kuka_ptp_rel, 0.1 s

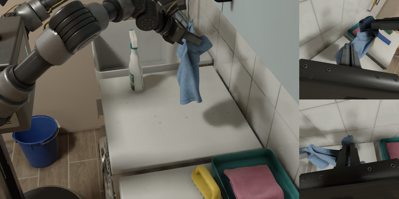R joints 135 14 -122 87 -49 -7 -22, 724 -115 401, 82 11 -56, 13 -99 0, 7. L joints 114 21 -94 72 -39 16 103, 724 19 396, 49 -71 -51, -82 -57 0, 2. Torso joints 704. Base. Camera 389 -1177 995, 12 79 -61, 98 -18 -3

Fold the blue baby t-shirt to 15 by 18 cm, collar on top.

R: PTP_REL {A1 -0.19, A2 0.12, A3 0.02, A4 -0.39, A5 0.30, A6 0.33, A7 -0.41}
R: GRIP(7.6)
L: PTP_REL {A1 0.39, A2 -0.49, A3 -0.21, A4 -0.83, A5 -0.47, A6 0.62, A7 -0.14}
L: GRIP(0.0)
